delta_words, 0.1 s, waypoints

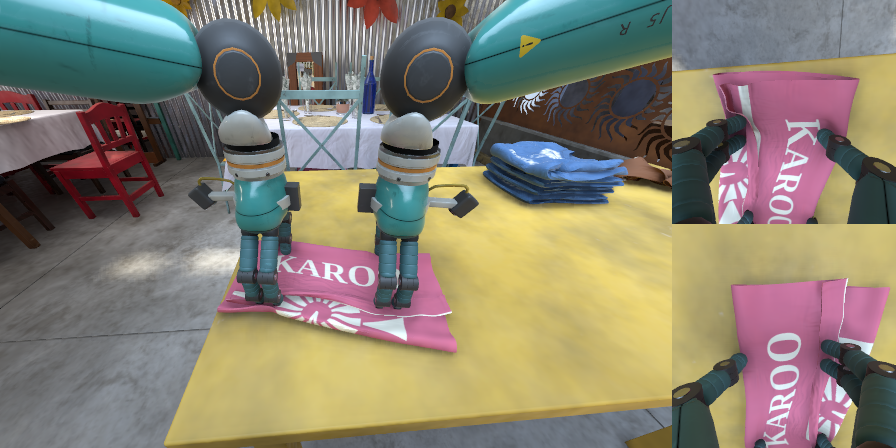R 69 240 225, -2 100 0, -4 0 -100, 80, tips 0 -49 144, 12 48 145, -12 48 145. L -84 239 232, 0 100 -1, 5 1 100, 77, tips 0 45 144, 12 -48 145, -12 -50 145. Base. Head 0 35. Camera 1058, 0 57 82, 100 0 0

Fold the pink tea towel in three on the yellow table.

R right 2 down 2 near 6 tipaway 0 close 46t500528498i500476499m500477499 L left 2 near 6 tipaway 0 close 32t500480499i500517501m500518501 B500500500 E500497
